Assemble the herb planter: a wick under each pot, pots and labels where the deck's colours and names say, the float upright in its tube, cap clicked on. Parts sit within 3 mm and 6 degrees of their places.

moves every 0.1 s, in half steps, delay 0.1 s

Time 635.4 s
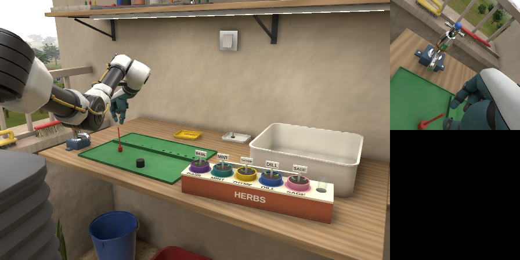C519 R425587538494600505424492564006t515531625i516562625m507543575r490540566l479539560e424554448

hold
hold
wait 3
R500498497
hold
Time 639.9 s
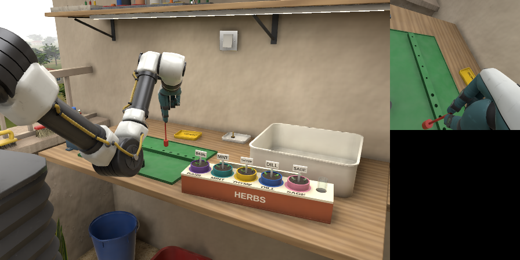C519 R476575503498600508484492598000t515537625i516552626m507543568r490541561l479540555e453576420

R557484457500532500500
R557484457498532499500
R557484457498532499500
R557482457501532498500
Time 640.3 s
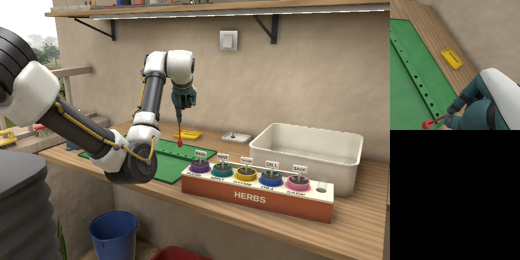C519 R488572495500600508506492599000t515537625i516552626m507543568r490541561l479540555e462576411

R555482458501532498500
R555484458500532500500
R555484458500532500500
R556484459498532499500
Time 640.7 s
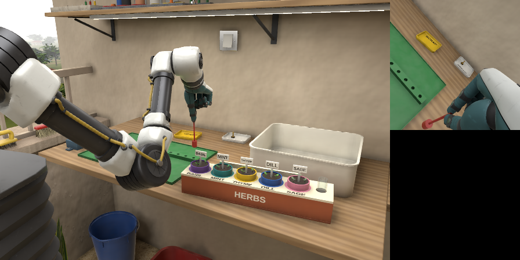C519 R500569486502600508528492596000t515537625i516552626m507543568r490541561l479540555e470574402

R556482459498532499500
R556484459500532500500
R555484458500532500500
R555484458500532500500
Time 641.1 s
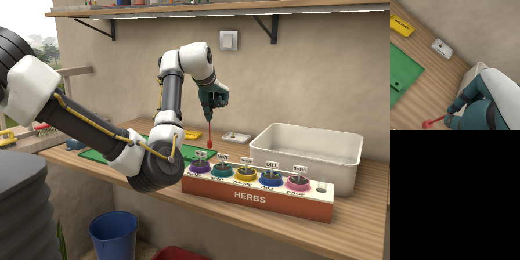C519 R513567478504600507549492587000t515537625i516552626m507543568r490541561l479540555e478570394

R555482458498532499500
R557482457500532497500
R557482457501532498500
R560484457500532500500
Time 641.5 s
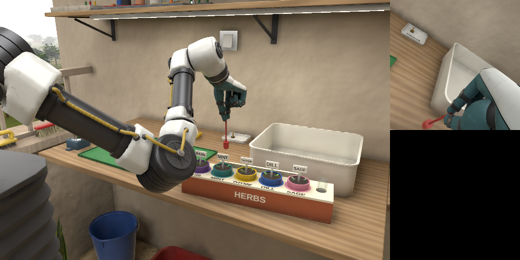C519 R525564470505600506567492574000t515537625i516552626m507543568r490541561l479540555e484564387

R560484457500532500500
R559482456500532500500
R561482455500532500500
R563480454498532499500
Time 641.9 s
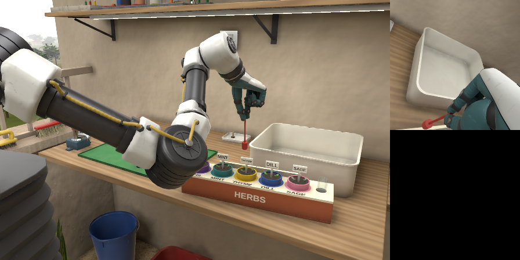C519 R537561461506600505582492557000t515537625i516552626m507543568r490541561l479540555e489558380

R565480453498532499500
R567480452501532498500
R570480450501532498500
R570480450500530500500
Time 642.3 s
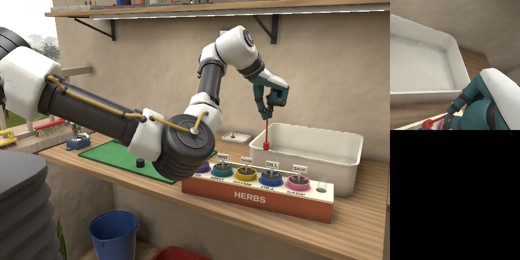C519 R551558451507600503593492537000t515537625i516552626m507543568r490541561l479540555e492552378

R572480448498530499500
R572486448498530499500
R573492446498528499500
R570506450500526500500
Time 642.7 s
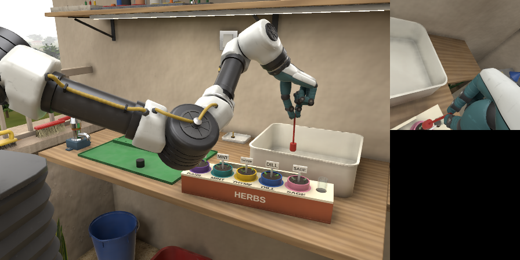C519 R567555441507600502598492516000t515537625i516552626m507543568r490541561l479540555e494548381

R565520453500522497500
R548538463500520497500
R533550474500516497500
R515548486500512500500
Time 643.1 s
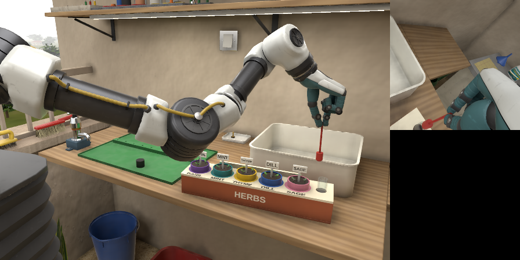C519 R580559431508600500600492500000t515537625i516552626m507543568r490541561l479540555e494547385

R505534493500508500500
R497514498
R496504499
hold
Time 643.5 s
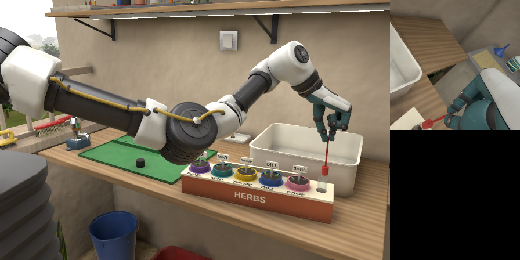C519 R583567430507600500600493494000t515537625i516552626m507543568r490541561l479540555e493549385

hold
hold
R497502498500500503500
R498510496501500506500
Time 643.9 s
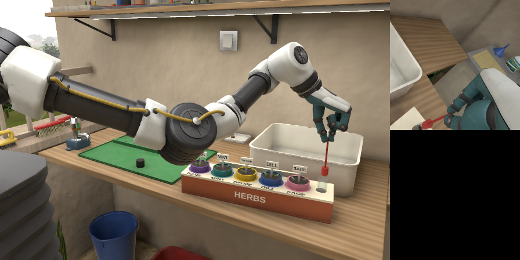C519 R583568430508600500600492494000t515537625i517552626m507543568r490541561l479540555e493549385

R500520497
R498526499
R497536498
R497544498
